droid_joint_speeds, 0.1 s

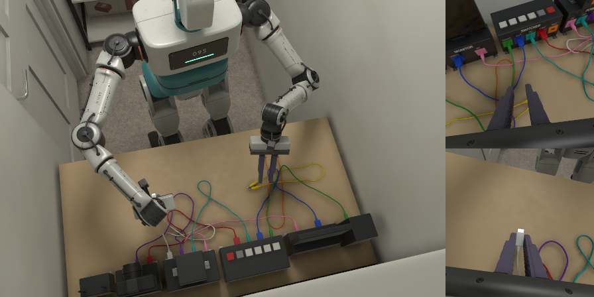R joints 86 37 -90 63 101 -107 -148, 482 -290 895, -41 4 -91, 9 100 0, 16. L joints 53 27 -47 109 41 -93 35, 562 96 941, 53 -20 -82, -35 -94 0, 25. Torso joints 344. Base. Camera 867 -264 2255, -33 18 -93, 37 93 5

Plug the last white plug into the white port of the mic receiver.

[0.11, 0.30, -0.10, -0.25, 0.38, 0.20, 0.81, 1.00, 0.05, -0.01, 0.02, 0.00, 0.04, -0.05, 0.00, 0.81, -0.026, 0.000, 0.000, 0.00]
